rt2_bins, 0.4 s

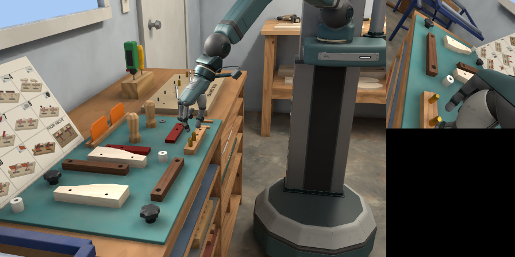R 647 -422 873, 0 0 -100, 80 -60 0, 11, tips 15 28 124, 15 65 125, 6 43 74. Base. Camera 1604 -181 1284, -89 -22 -39, -23 97 -3

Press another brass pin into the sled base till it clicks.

0 128 128 108 128 128 128 228 128 128 128 128 128 128 128 128 128 128 128 128
